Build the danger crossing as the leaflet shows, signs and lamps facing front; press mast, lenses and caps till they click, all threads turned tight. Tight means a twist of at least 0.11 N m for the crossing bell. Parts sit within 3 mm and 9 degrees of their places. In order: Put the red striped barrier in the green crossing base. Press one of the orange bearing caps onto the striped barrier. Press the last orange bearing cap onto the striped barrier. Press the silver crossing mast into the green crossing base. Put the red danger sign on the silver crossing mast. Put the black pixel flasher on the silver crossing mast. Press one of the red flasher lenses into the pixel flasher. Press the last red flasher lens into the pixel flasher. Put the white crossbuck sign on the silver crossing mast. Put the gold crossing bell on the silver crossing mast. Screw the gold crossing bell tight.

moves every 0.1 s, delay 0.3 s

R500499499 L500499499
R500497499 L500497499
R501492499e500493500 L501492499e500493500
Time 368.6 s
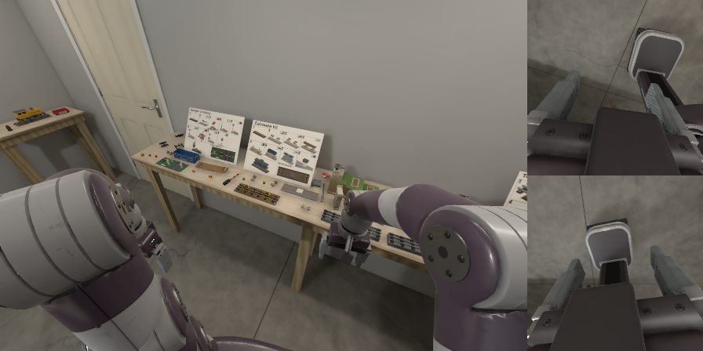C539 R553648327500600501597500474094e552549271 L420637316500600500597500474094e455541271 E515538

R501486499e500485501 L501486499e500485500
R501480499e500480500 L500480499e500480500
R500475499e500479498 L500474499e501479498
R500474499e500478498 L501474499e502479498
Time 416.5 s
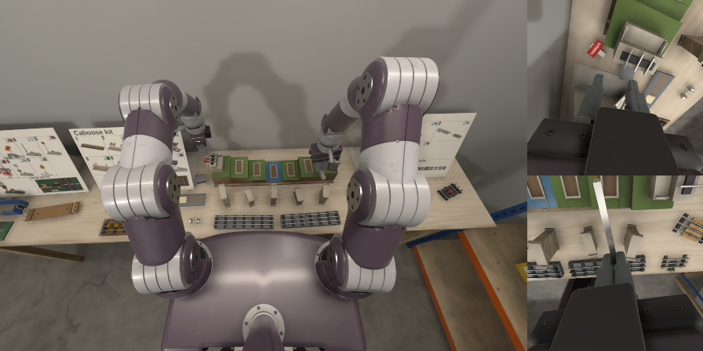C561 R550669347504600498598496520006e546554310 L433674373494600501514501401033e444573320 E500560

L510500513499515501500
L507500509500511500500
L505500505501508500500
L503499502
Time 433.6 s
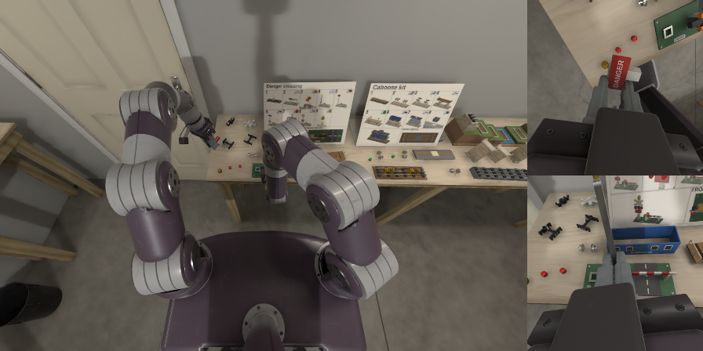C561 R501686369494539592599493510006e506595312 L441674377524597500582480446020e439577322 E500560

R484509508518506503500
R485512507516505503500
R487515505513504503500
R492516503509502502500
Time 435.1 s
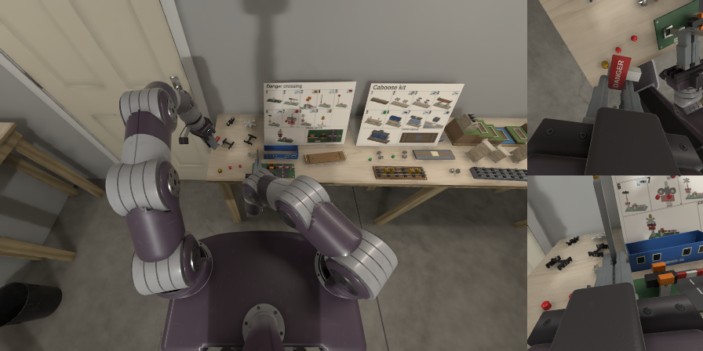C561 R489697375505500600600500495006e496630306 L442674377524597500582479446020e439577322 E500560

R499500498500499500500
R497500497499498501500
R497500497499498501500
hold
hold
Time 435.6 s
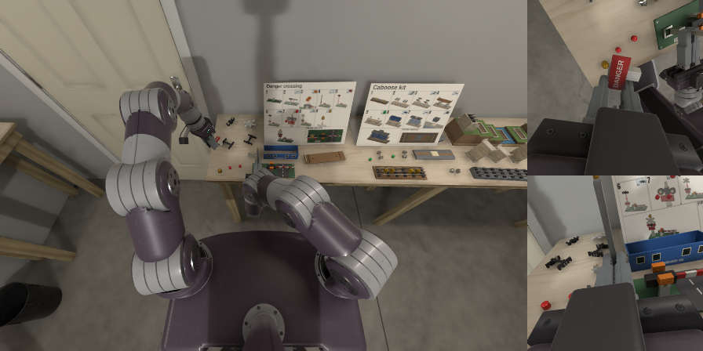C561 R489697374504500600600500496006e496630306 L441674377524597500582480446020e439577322 E500560

hold
R501501499
R501504499501500501500
R501505499
R501505499
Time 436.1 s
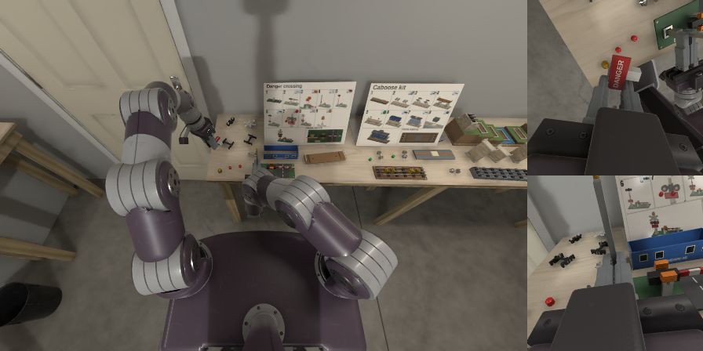C561 R488697374502501600600501498006e496630306 L442674377524597500582480446020e439577322 E500560

R501504499
R501503499
R501503499
hold
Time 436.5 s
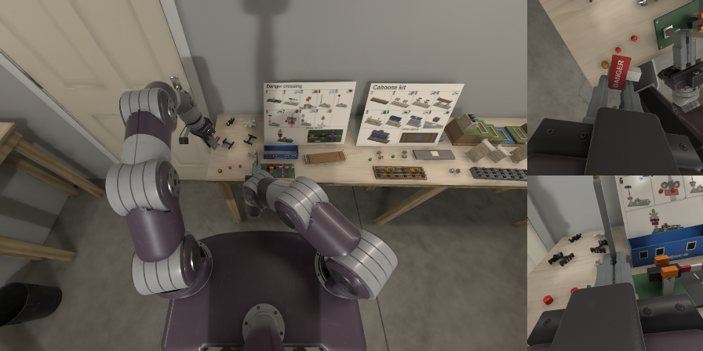C561 R488700374502500600600502498006e496633306 L441674377524597500582480446020e439577322 E500560

hold
hold
hold
R501501499
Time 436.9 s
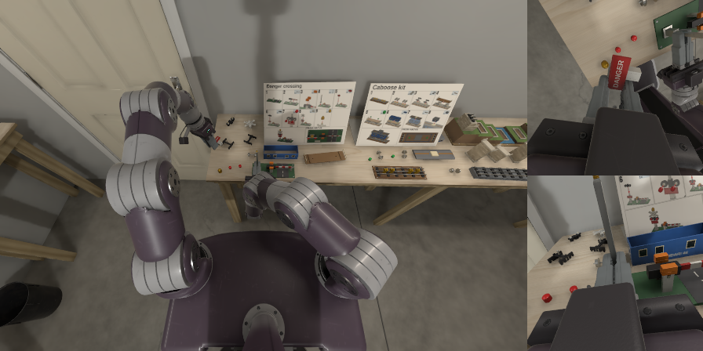C561 R488701374502500600600502498006e496634306 L441674377524597500582480446020e439577322 E500560

R501504499
R501506499
R501508500
R501508500
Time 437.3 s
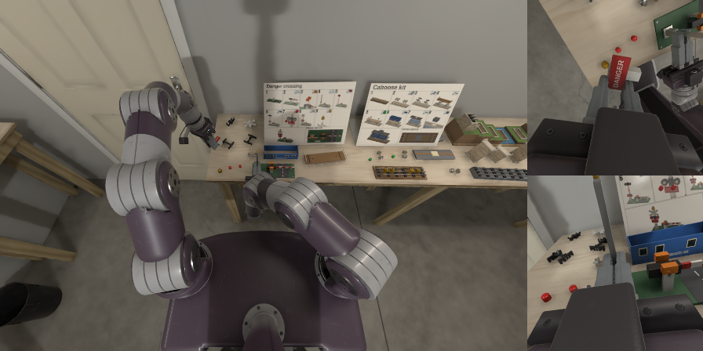C561 R488701374502500600600502498006e497635305 L441674377524597500582480446020e439577322 E500560

hold
R501504500
R501501500
R501499499
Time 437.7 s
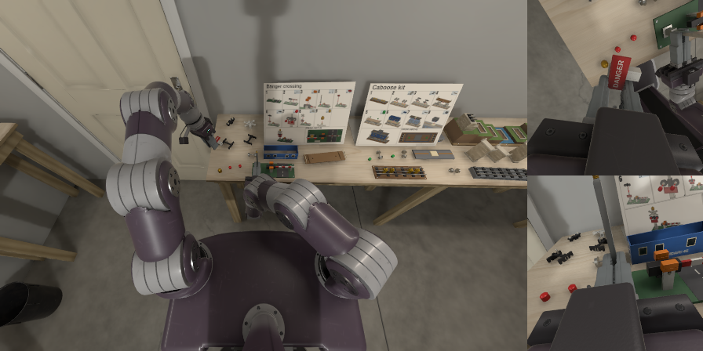C561 R488702375503498600600502497006e497636306 L441674378524597500582480446020e439578323 E500560

R501496499
hold
hold
R500496500500500500518
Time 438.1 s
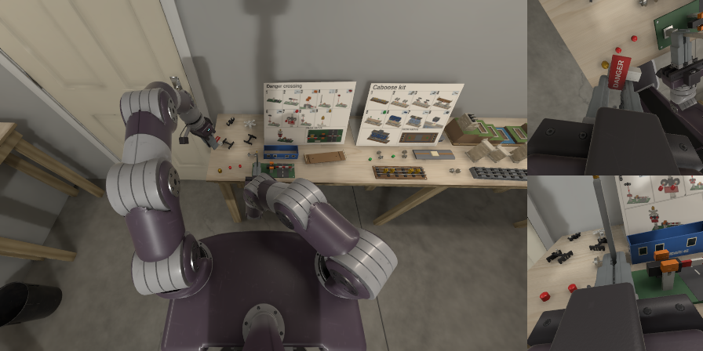C561 R488702374502499600600501498006e497635305 L441674377524597500582479446020e439577322 E500560

hold
hold
hold
hold
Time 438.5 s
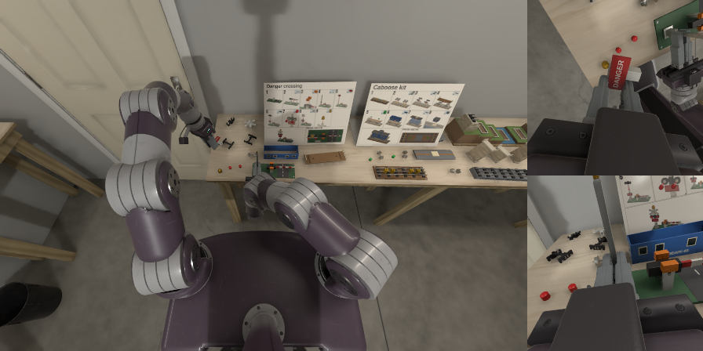C561 R488701374502500600600501498024e497634305 L442674377524597500582480446020e439577322 E500560

hold
hold
R502498490499500500500 L504498499504502502500
R503497482498500499500 L507498499509504503500
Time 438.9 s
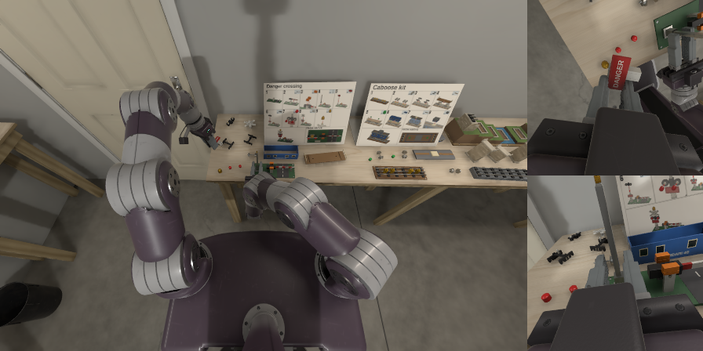C561 R488701374502500600600501498024e497634305 L442674377524597500582479446020e439577322 E500560

R506494484493498496500 L510498498512506504500
R510491490488496494500 L511497498513506504500
R513490495485495493500 L512497499514507504500
R514490498484494493500 L511497499514507505500
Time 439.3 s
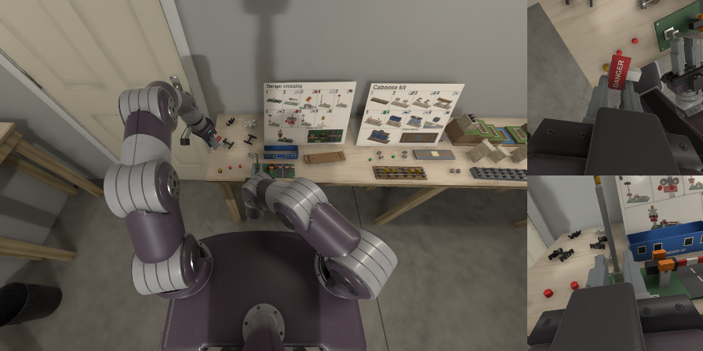C561 R489700370502503600600500498024e495629304 L443674377521597507580487441020e442573319 E500560

R515490499484494494500 L510497498514506508500
R516490500484494494503 L511496498514505510500
R517490501483494495500 L511496498514505511500
R518491502483494495500 L511496499514505511500
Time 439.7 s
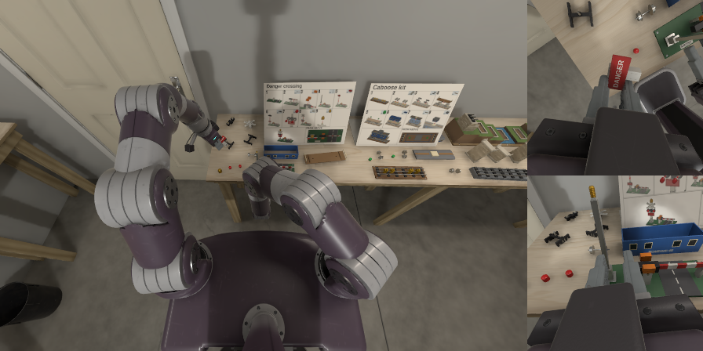C561 R493696368495525597599490508024e500611310 L448673377515596525574506433020e446568313 E500560

R518491503483494496500 L511496499515505510500
R519490503482494496503 L512496499515506509500
R520490503482495496500 L513495499515507508500
R520489503482496496500 L513496498515508506500
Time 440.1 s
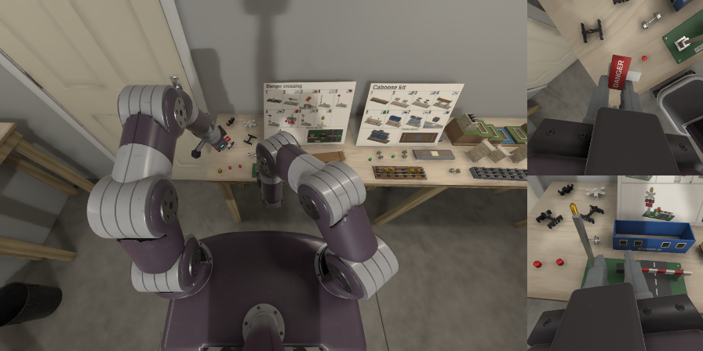C561 R500693369489548587597485520027e510594315 L452672377502590544565532431020e452565310 E500560

R521489503482497495500 L514495498516509504500
R521489503482497495500 L515495498516509503500
R522489504482497495500 L516495498515509503500
R523488504482498494500 L515495498515509504500
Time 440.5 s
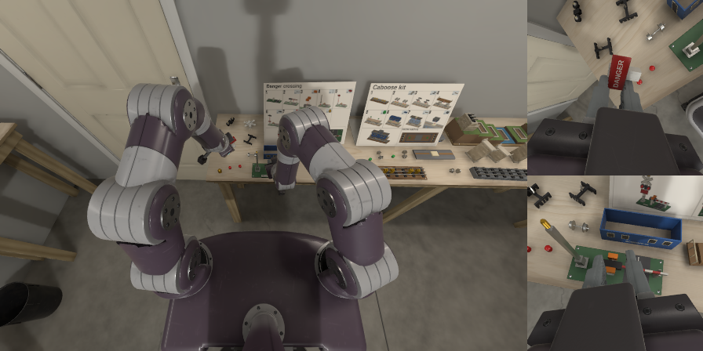C561 R508688371487569571594486531030e522579317 L457671377499578562553553434020e456565307 E500560

R522488504482498494500e510488499 L514495498515508505500e510508510
R521488504483498495500 L512495497515506506500
R519489504484496499500 L512495497515505507500
R518490502483495502500 L513495498516504508500
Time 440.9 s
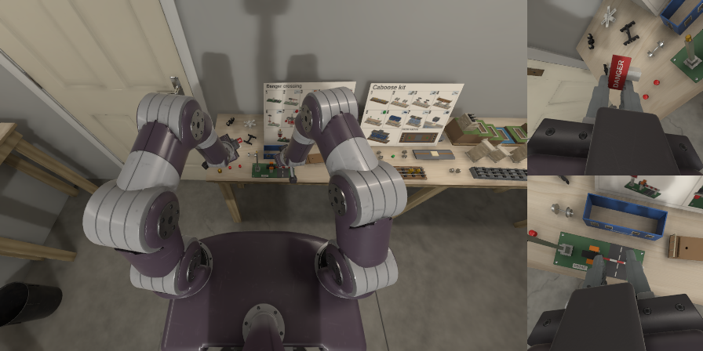C561 R518684373492586551592486538030e530570317 L463669377503562578541571442020e459568308 E500560

R518489502483494505500 L514494497516503508500
R517489502483494507503 L514494496516502509500
R515488503485495509500 L514494496517502509500
R514490503487495508500 L513494497517501509500
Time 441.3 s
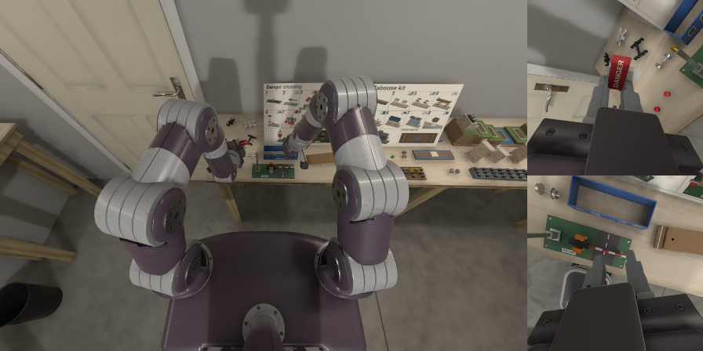C561 R526680374490596528589496546030e538568320 L469667376503544590528586457020e466575309 E500560

R511492502490496506500 L513494497516500509500
R507494501493498504500 L513495496516499509500
R504496500496499502500 L512498495516498509500
R501498499 L512501495514498508500
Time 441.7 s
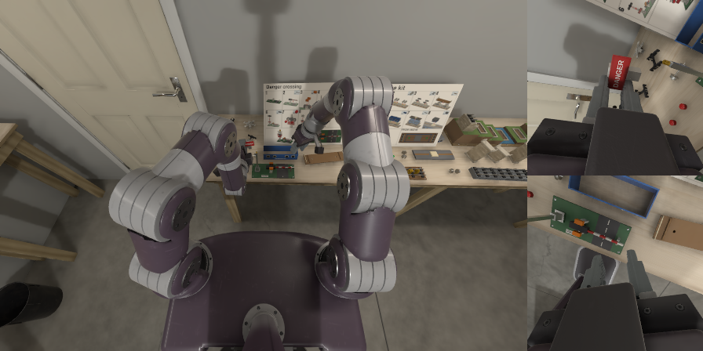C561 R532676376478597506584516552033e545571324 L475665375501523597515596478020e473585309 E500560

L508506496510498506500
L503511497505499503500
L501510498
hold
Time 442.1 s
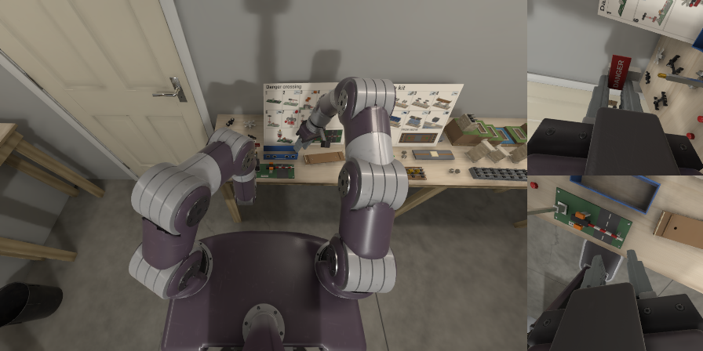C561 R534675376476597500583521552033e547572325 L481665373497502600502600498020e481597309 E500560

L499501499500500500500
hold
L499499499
hold
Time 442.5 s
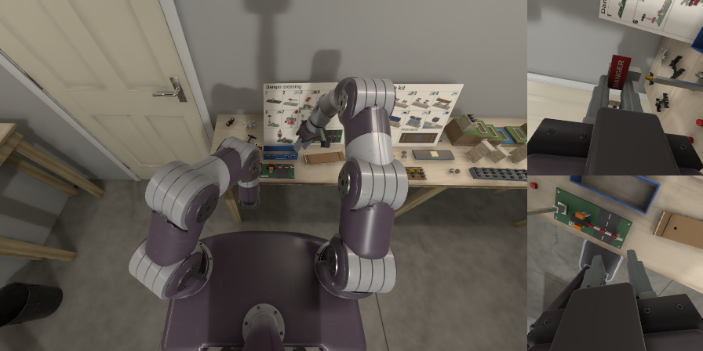C561 R534675376476597500583521552033e547572325 L481668373496499600500600501020e482601309 E500560

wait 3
R498499498 L499499499
hold
hold
L499500499
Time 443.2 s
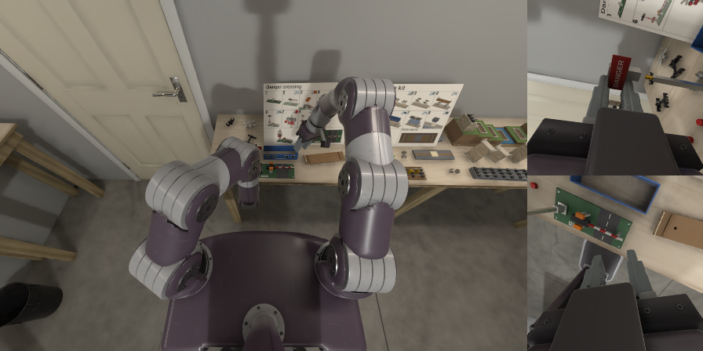C561 R534675376476597500583521552033e546572325 L481668373496499600500600501020e482601309 E500560

hold
L499500499
L499502499500499501500
L499505499500498502500
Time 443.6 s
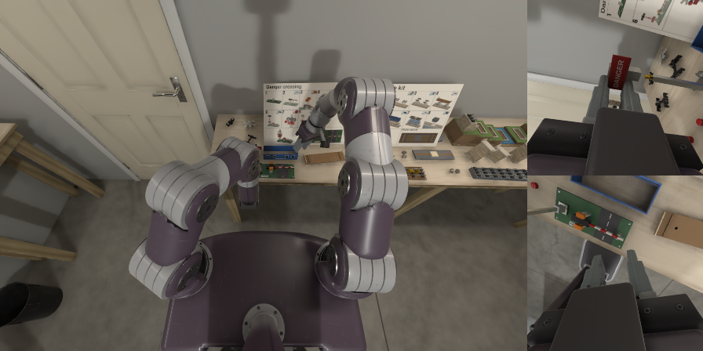C561 R533675376476597500583521552033e546572325 L481668373496499600500600501020e482601309 E500560

L499505499
L499504499
L499504499
L500503499
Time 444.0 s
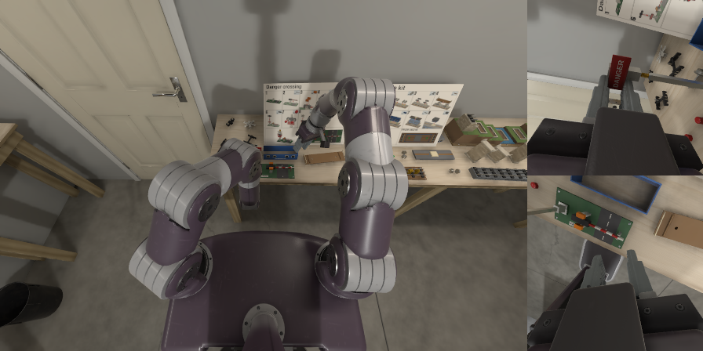C561 R533675376476597500583521552033e546572325 L481670373495499600498600501020e482603310 E500560

hold
hold
hold
L499503499
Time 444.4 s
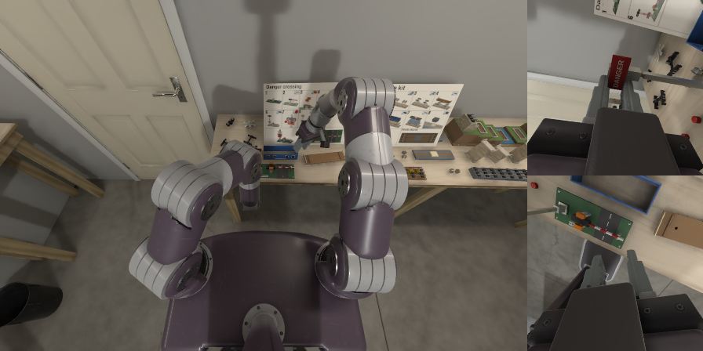C561 R533675376476597500583521552033e546572325 L481672373495499600498600501020e483604310 E500560

L499508499
L499515499
L499521499
L498525499
L498528499499500500500
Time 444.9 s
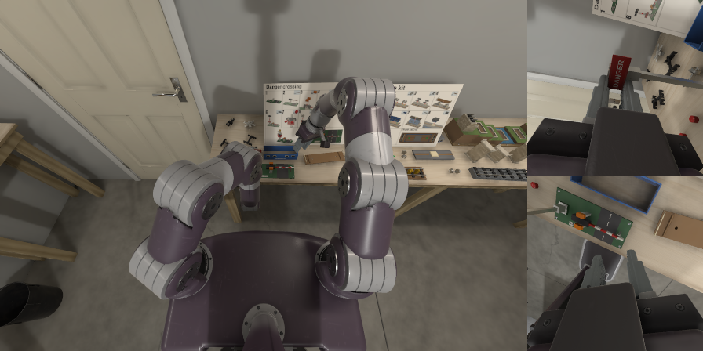C561 R533675376476597500583521552033e546572325 L481674373495499600498600501020e483608310 E500560

L498530499
L498530499
L497529499
L497526499
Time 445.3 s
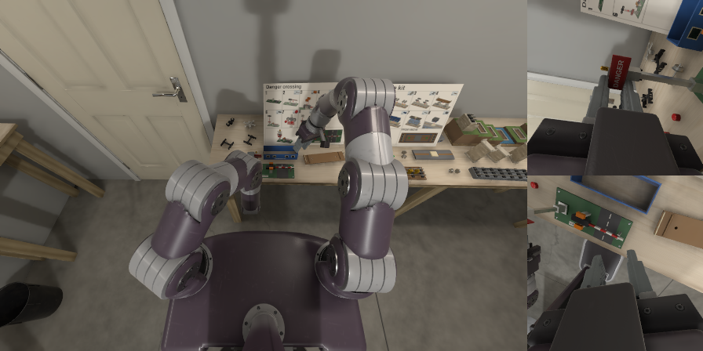C561 R533675376476597500583521552033e546572325 L481686374495499600498600501020e482620311 E500560

L497520498
L497513499
L497507499
hold
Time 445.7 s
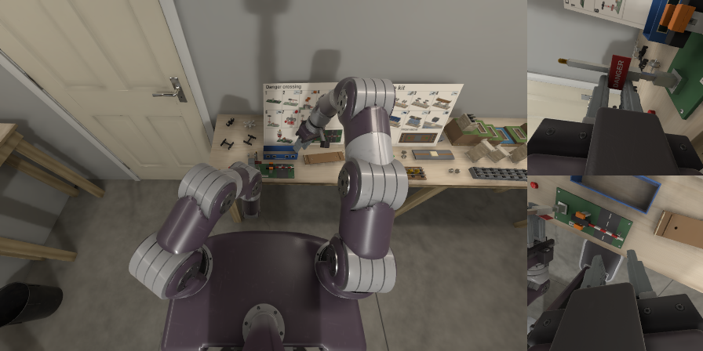C561 R533675376476597500583521552033e546572325 L480697374495498600498600501020e482631310 E500560

hold
L497500499500499500512
hold
hold
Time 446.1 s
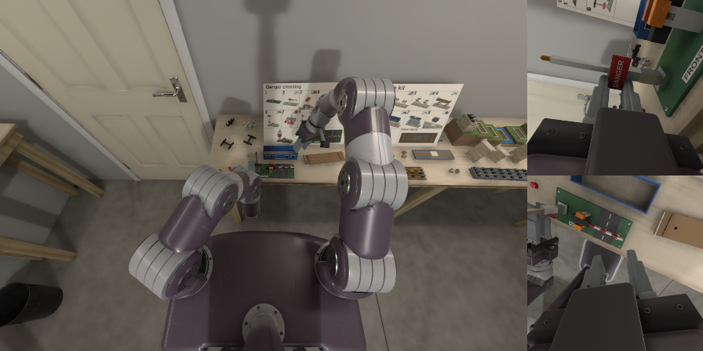C561 R533675376476597500583521552033e546572325 L480700374495499600498600501020e481633310 E500560

hold
hold
hold
R500491494 L500498490499500499500
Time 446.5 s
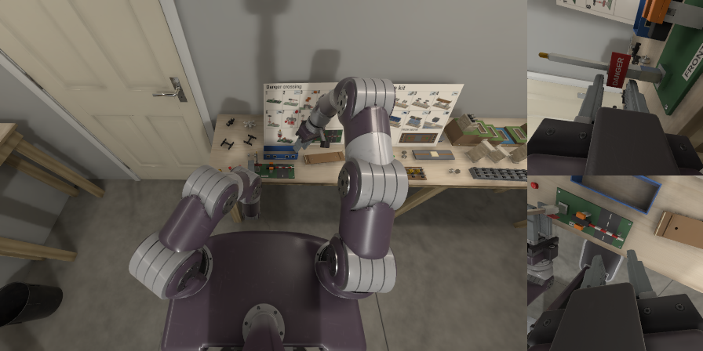C561 R533675376476597500583521552033e547572324 L480700374494499600498600501032e482633310 E500560

R500483489 L499498482498500498500
R500473482 L499497484495501493500
R500466478 L498496491491501488500
R501466478 L497496496489500486500
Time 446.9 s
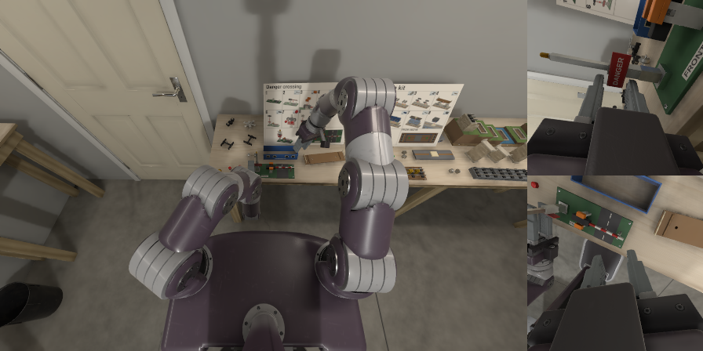C561 R534673374476597500583521552033e546569322 L480700371494500600499600500032e483631308 E500560

R501469480 L497496498489500486500
R500477485 L497496499489500486500
R500483490 L497496499488499485500
R500491494 L497496500488498485500
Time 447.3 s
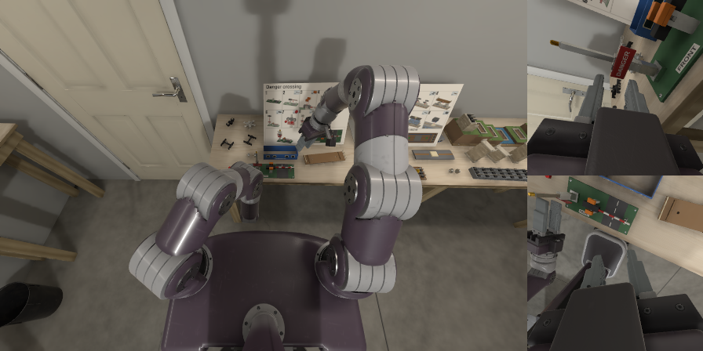C561 R534660367476597501583520552033e547557313 L480699368496514599516598487032e483621310 E500560

L497496500488498486500
L496497500488497486500
L495496500488497486507
L494496501488496487500
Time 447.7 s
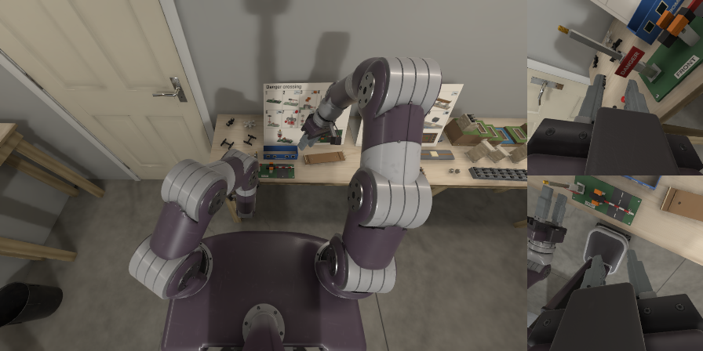C561 R534654363476597501583520552033e547553310 L479697368500530595538588472032e479610312 E500560

L493496502488495487507
L493496502487494487500
L493496503487494488507
L493496503488493488500
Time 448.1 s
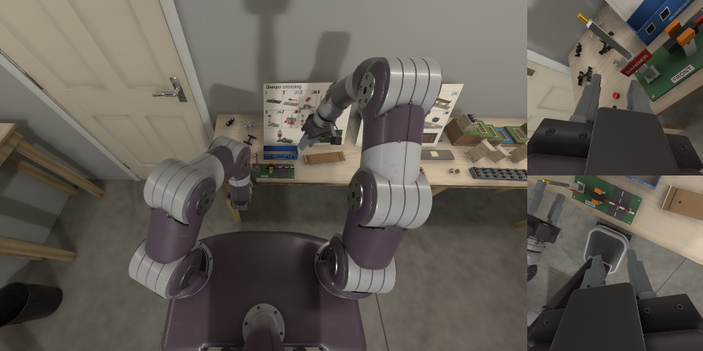C561 R534654363476597500583521552033e547554310 L477696368503546589557572460046e474600313 E500560

L493496503488492489507
L493495503488491489500
L492495503488491490504
L492496503488490490500
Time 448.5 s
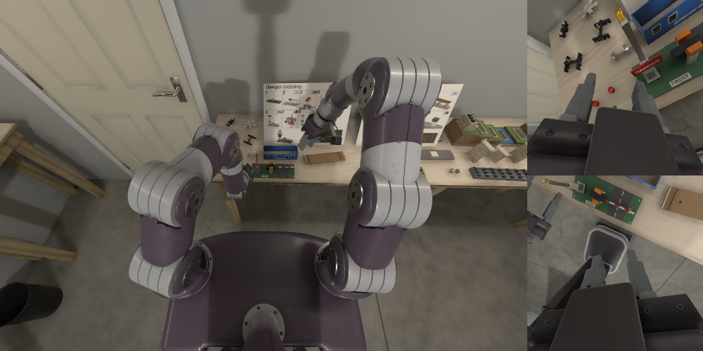C561 R534654363476597500583521552033e547554310 L474695370505560580573552456060e469591314 E500560

L491495504488489491504
L491495503488488492500
L491495503488488493500
L491496504489487493500
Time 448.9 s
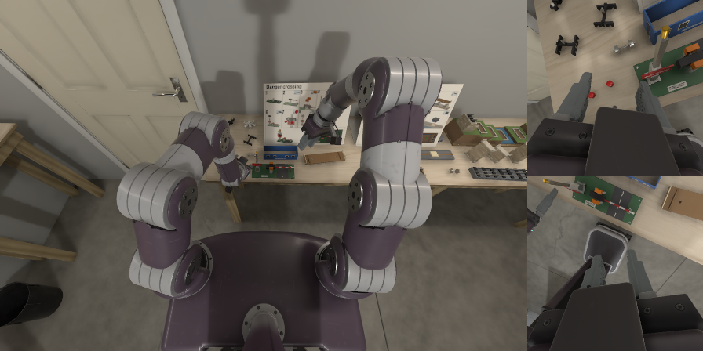C561 R534654363476597500583521552033e547554310 L470694371505573568586532460068e464584315 E500560

L490495505489487494505
L491495504489487494500
L491495503488487493500
L492495503488488492500
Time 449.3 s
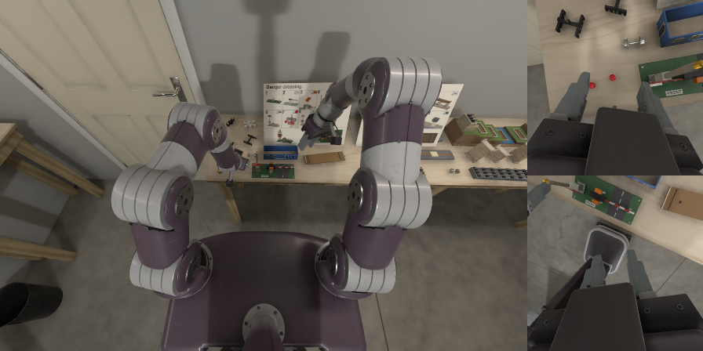C561 R534654363476597500583521552033e547554310 L466692373502583556595516473073e461579316 E500560

L492495504489489491500
L492496503489489491500
L492495503488489490503
L492495504488489491500
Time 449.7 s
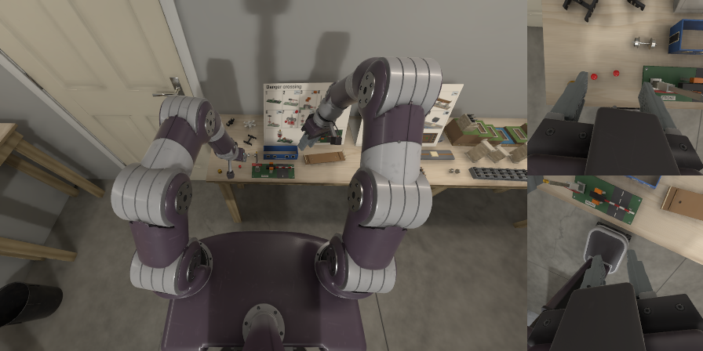C561 R534654363476597500583521552033e547554309 L463690375503591541600501490073e457577317 E500560

L492494505488488492500
L491494504489487496500
L490494504489486499500
L490495504489486502500
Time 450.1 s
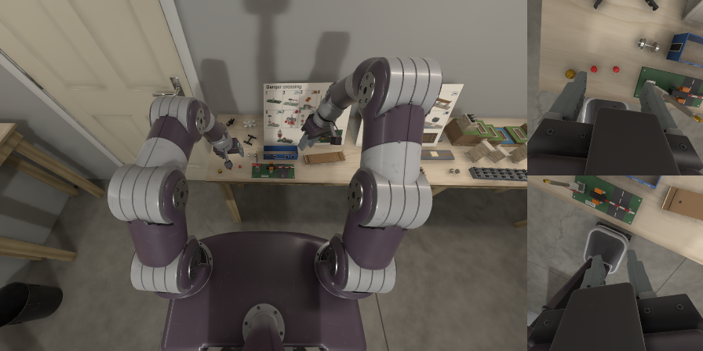C561 R535654363476597500583520552033e547553310 L459688377511596526599487508076e452578320 E500560

L490495504489486504500
L490494504490487505500
L491495503491488505503
L493496502493490504500
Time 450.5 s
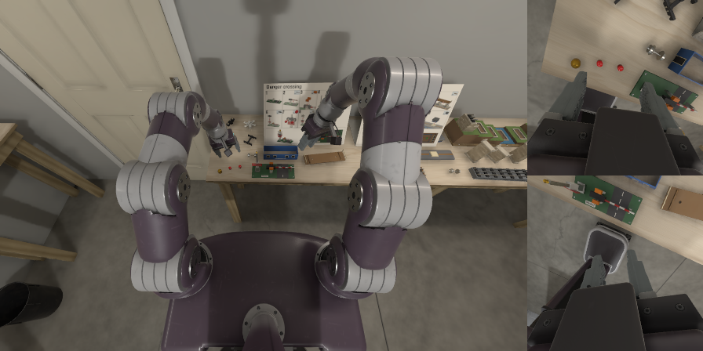C561 R535654363476597500583520552033e547553309 L455686379508599512594488531076e451580324 E500560

L495497501495493503500
L497498500
hold
hold
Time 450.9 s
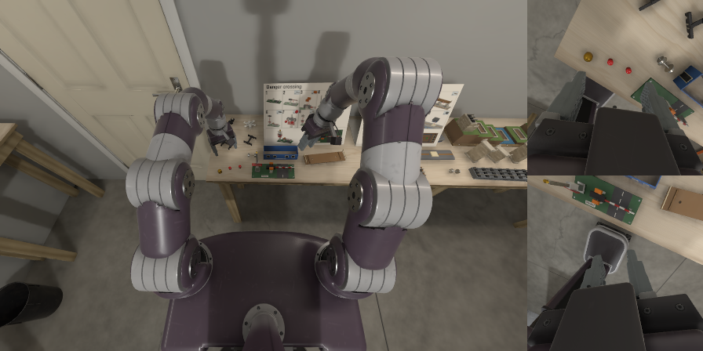C561 R535654363476597500583520552033e547553309 L452684380502600500588499547079e452583327 E500560

hold
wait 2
L501499500
hold
hold
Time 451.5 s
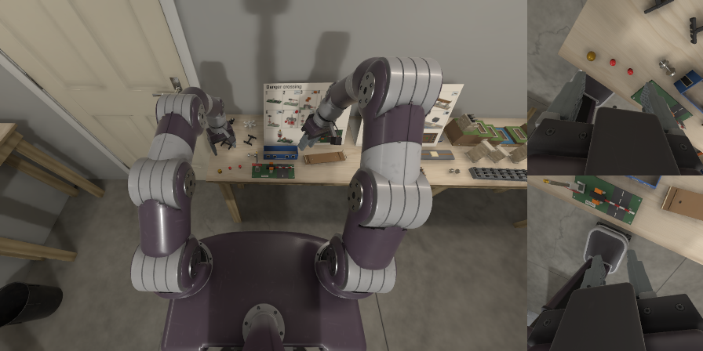C561 R534654363476597500583521552033e547553309 L451684381501600498587500549079e452584327 E500560

hold
B502500500
B510498500
B520496500
L501501502 B530494500
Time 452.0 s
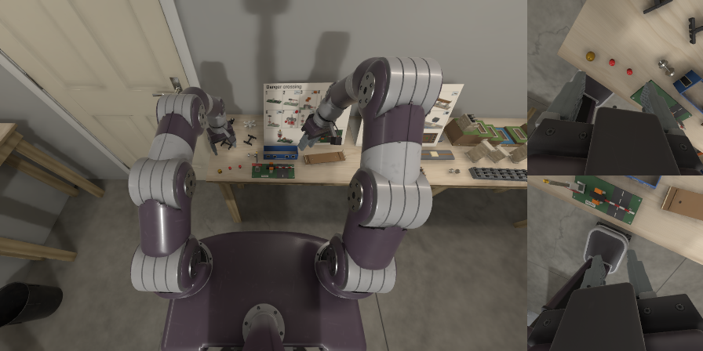C561 R534654363476597500583520552033e547553310 L451684381501600499587500549079e452584327 E500560

B539492500
B547490500
B553489501
B556488501
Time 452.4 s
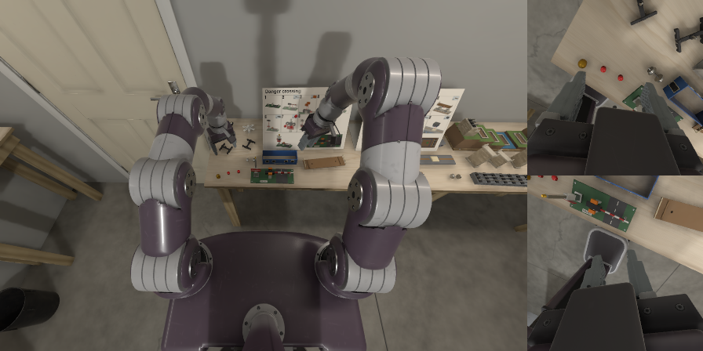C561 R535654363476597500583520552033e547554311 L452684382501600499587500549079e452584328 E500560

B557488500
B557488500
B554489500
B549490500
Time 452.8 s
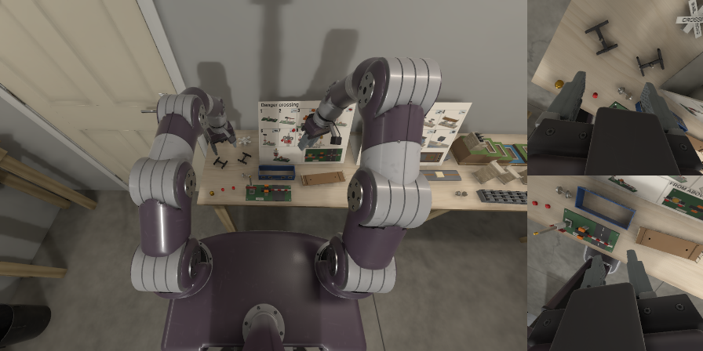C561 R535654363476597500583521552033e547554309 L452684381501600498587500549079e452584327 E500560

B542492500
B533493501
B524495501
B513497500
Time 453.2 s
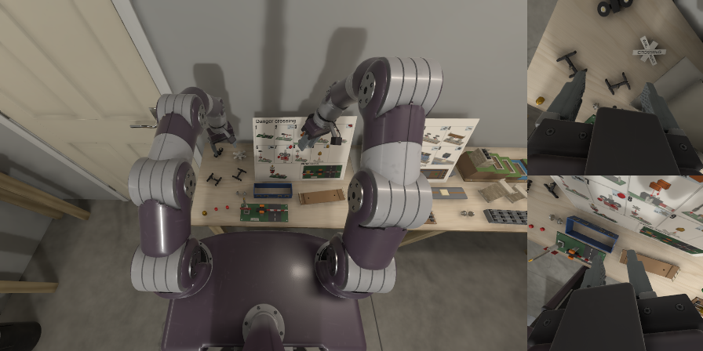C561 R534654362476597500583521552033e546553307 L451685380501600498587500549079e451583325 E500560

hold
hold
hold
hold
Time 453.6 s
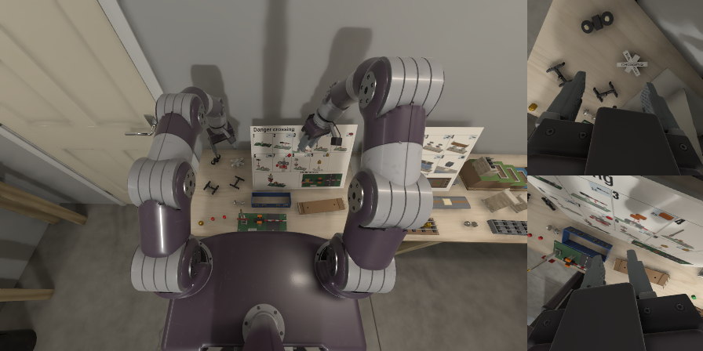C561 R534654361476597500583521552033e547553307 L451684380501600498587500549079e452583325 E500560

hold
hold
hold
hold
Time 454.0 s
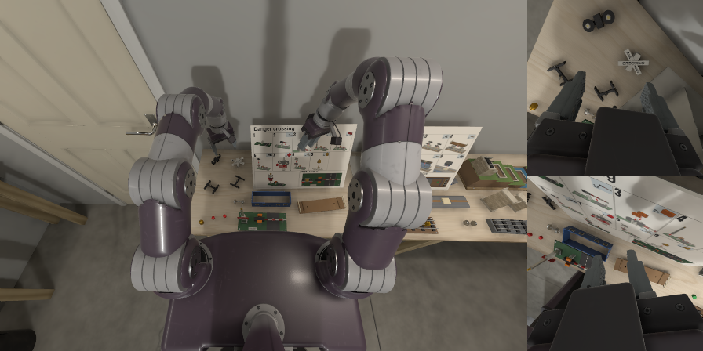C561 R535654363476597500583520552033e547554310 L452684381501600499587500549079e452584327 E500560

L496502500500497500500
L492506502500493500500
L487511504500489500500
L483515506500486500500
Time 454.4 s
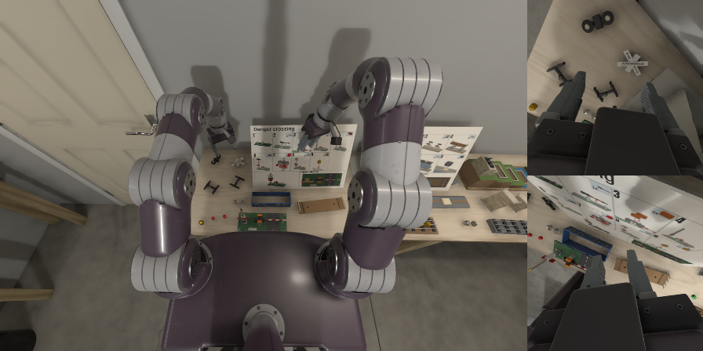C561 R534654363476597500583520552033e547553309 L451685381501600498587500550079e451584327 E500560

L481517507500484500500
L481516507500483499500
L480517507500483499500
L481519507500483500500
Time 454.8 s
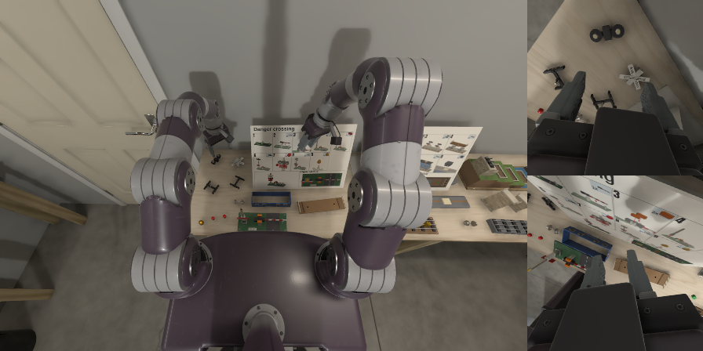C561 R535654363476597500583521552033e547553309 L444691384501600498575500566079e448591329 E500560

L484523506500486500500
L488525505501490500500
L494522502501494501500
L498515500
